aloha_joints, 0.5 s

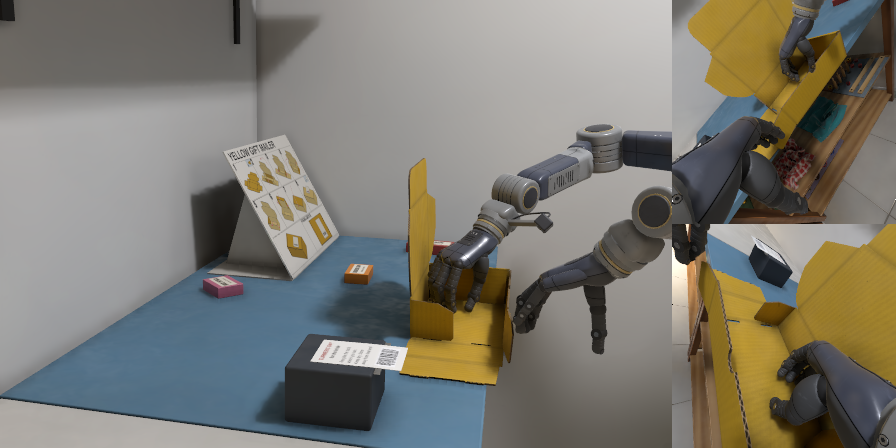R joints 28 86 -102 75 84 -33 8, 608 -30 841, 9 9 -99, 72 68 13, 30, tips 15 25 125, 21 69 125, 4 69 125, -13 70 122, -28 72 109. L joints 70 72 -87 116 64 -61 17, 459 190 882, 6 -4 -100, -87 49 -7, 90, tips 15 5 124, 21 -99 126, 4 -99 126, -13 -99 122, -28 -99 105. Torso joints 492. Base. Camera 608 1221 1253, 18 -96 -21, -98 -18 1
[1.221, 1.259, -1.513, 2.028, 1.116, -1.066, 0.298, 0.93, 0.015, 0.005, 0.124, 0.021, -0.099, 0.126, 0.004, -0.099, 0.126, -0.013, -0.099, 0.122, -0.028, -0.099, 0.105, 0.484, 1.507, -1.787, 1.311, 1.464, -0.574, 0.140, 0.31, 0.015, 0.025, 0.125, 0.021, 0.069, 0.125, 0.004, 0.069, 0.125, -0.013, 0.070, 0.122, -0.028, 0.072, 0.109, 0.492, 0.000, 0.000, 0.000]

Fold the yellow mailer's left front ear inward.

[1.140, 1.253, -1.509, 1.781, 1.316, -0.978, -0.064, 0.94, 0.015, 0.005, 0.124, 0.021, -0.099, 0.125, 0.004, -0.099, 0.126, -0.013, -0.100, 0.122, -0.027, -0.099, 0.105, 0.485, 1.476, -1.808, 1.301, 1.440, -0.542, 0.141, 0.37, 0.016, 0.019, 0.126, 0.021, 0.069, 0.125, 0.004, 0.070, 0.125, -0.013, 0.070, 0.121, -0.028, 0.071, 0.109, 0.491, 0.000, 0.000, 0.000]
